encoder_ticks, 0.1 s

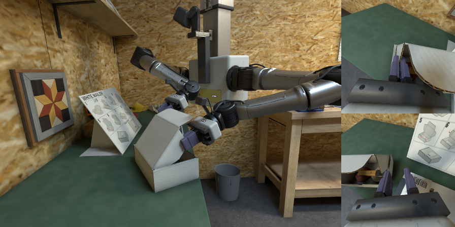R joints 112 -5 -113 121 51 -101 130, 434 70 168, 88 -9 -46, -6 -99 8, 30. L joints 91 76 -109 128 7 -42 86, 529 323 126, 91 -17 -38, -19 -98 0, 2. Torso joints 287. Base. Camera 866 733 343, -56 -80 -22, -81 59 -6
3327,1991,765,3420,2623,903,3522,30,3086,2909,809,3507,2133,1574,3026,2,287,0,0,2048

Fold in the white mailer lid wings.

3364,2035,786,3414,2675,1026,3331,30,3086,2906,807,3505,2140,1577,3025,0,288,0,0,2048
